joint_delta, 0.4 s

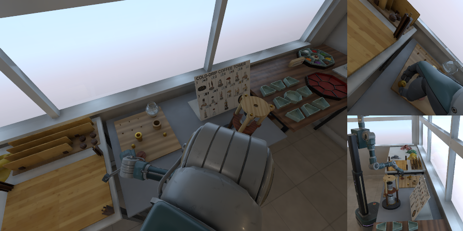R joints -8 11 -13 91 -21 -56 55, 436 -206 30, -1 0 -100, 86 -52 0, 20, tips 15 30 124, 24 65 125, 6 63 125, -10 40 66, -21 39 59. Torso joints 851. Base. Head -61 53. Camera 87 -68 844, 29 -53 -80, -88 -48 0

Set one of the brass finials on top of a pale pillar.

R501500500495499504502482t500505499i500497500m500496500r500500500l500500500 B500500500 E501500
